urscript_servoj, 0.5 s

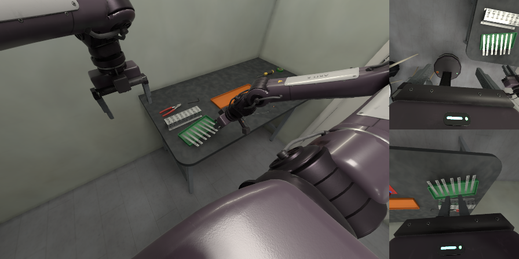R joints 15 109 -39 123 -34 -4 109, 433 -414 169, 46 7 -88, -10 99 2, 18. L joints 134 -14 -121 60 -78 57 158, 506 -82 398, 0 0 -100, 0 -100 0, 110. Torso joints 772. Camera 118 -49 680, 53 -38 -76, -58 -81 0
servoj([0.2641, 1.9026, -0.6824, 2.1392, -0.5972, -0.0754, 1.9006]) # right
rq_move(213) # right
servoj([2.3403, -0.2508, -2.1139, 1.0478, -1.3551, 1.0013, 2.7637]) # left
rq_move(0) # left
set_torso([0.772])

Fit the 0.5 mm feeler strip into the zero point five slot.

servoj([0.1746, 1.7236, -0.8475, 2.0061, -0.2797, -0.2008, 1.6427]) # right
servoj([2.3410, -0.2475, -2.1101, 1.0526, -1.3555, 0.9981, 2.7659]) # left
